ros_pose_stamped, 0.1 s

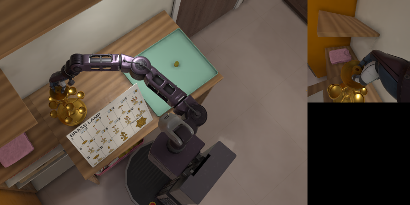R 618 129 339, -23 36 -91, 85 53 -1, 10, tips 12 23 104, 13 54 105, 6 37 53, -9 36 47, -19 36 42. Base. Camera 28 262 1688, 16 -27 -95, -75 -66 6
pose: {position: {x: 0.6178, y: 0.1292, z: 0.3388}, orientation: {x: -0.472, y: -0.854, z: -0.102, w: 0.192}}
gripper: {position: 0.0101}
thumb: {thumb_x: 0.0124, thumb_y: 0.0229, thumb_z: 0.1041}
index: {index_x: 0.0126, index_y: 0.0540, index_z: 0.1051}
middle: {middle_x: 0.0056, middle_y: 0.0374, middle_z: 0.0531}
ring: {ring_x: -0.0089, ring_y: 0.0358, ring_z: 0.0469}
little: {little_x: -0.0185, little_y: 0.0355, little_z: 0.0424}
base: {forward: 0.0000, left: 0.0000, turn_left: 0.000}

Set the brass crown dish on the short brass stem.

pose: {position: {x: 0.6184, y: 0.1296, z: 0.3281}, orientation: {x: -0.472, y: -0.854, z: -0.102, w: 0.191}}
gripper: {position: 0.0000}
thumb: {thumb_x: 0.0150, thumb_y: 0.0478, thumb_z: 0.0942}
index: {index_x: 0.0177, index_y: 0.0289, index_z: 0.0941}
middle: {middle_x: 0.0056, middle_y: 0.0375, middle_z: 0.0532}
ring: {ring_x: -0.0091, ring_y: 0.0360, ring_z: 0.0468}
little: {little_x: -0.0181, little_y: 0.0350, little_z: 0.0429}
base: {forward: 0.0001, left: -0.0002, turn_left: 0.000}
